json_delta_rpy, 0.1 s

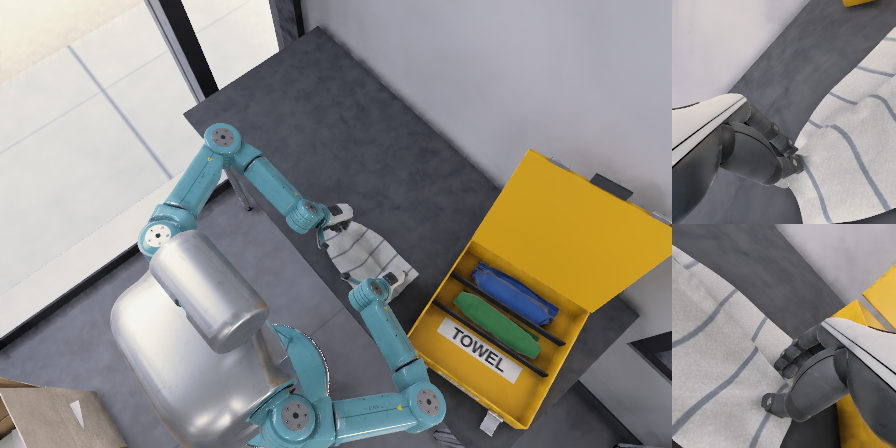R 491 -96 18, 0 0 -100, 100 2 0, 32, tips 15 24 124, 21 70 126, 4 70 125. L 490 121 62, 0 0 -100, -100 3 0, 0, tips 17 -36 125, 21 -51 126, 3 -48 126. Base. Camera 191 -317 1339, 21 33 -92, 78 -62 -4

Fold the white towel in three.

{"right": {"position": {"x": 0.0, "y": 0.0, "z": -1.0}}}
